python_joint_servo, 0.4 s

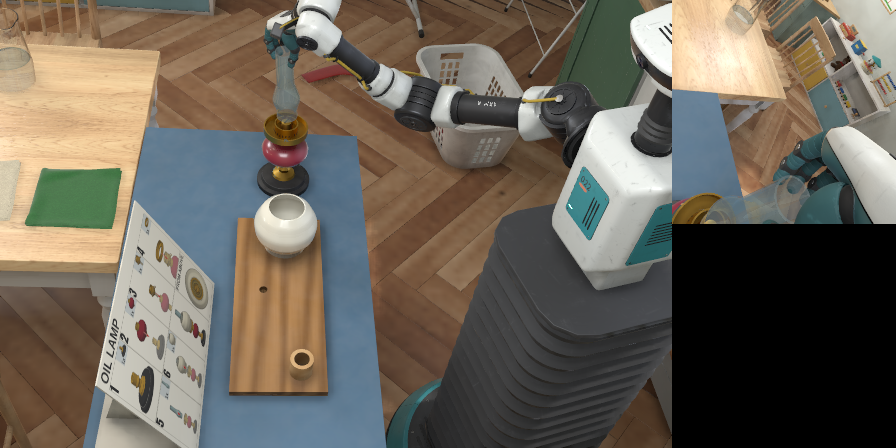R joints 48 47 81 5 -108 34, 449 -630 1150, -11 -7 -99, 45 -89 1, 32, tips 15 25 124, 22 72 125, 4 72 125, -12 65 122, -28 67 109. Torso joints 382. Base. Camera 863 707 2121, -28 -63 -73, -95 31 9
arm.servo_j([0.833, 0.823, 1.419, 0.093, -1.879, 0.595])
arm.gripper.move(0.032)
arm.move_thumb(0.015, 0.025, 0.124)
arm.move_index(0.022, 0.072, 0.125)
arm.move_middle(0.004, 0.072, 0.125)
arm.move_ring(-0.012, 0.065, 0.122)
arm.move_little(-0.028, 0.067, 0.109)
torso.move(0.382)
base.move(0.000, 0.000, 0.000)

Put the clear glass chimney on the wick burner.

arm.servo_j([0.782, 0.821, 1.435, 0.096, -1.857, 0.622])
arm.gripper.move(0.017)
arm.move_thumb(0.018, 0.060, 0.110)
arm.move_index(0.020, 0.048, 0.118)
arm.move_middle(0.005, 0.059, 0.121)
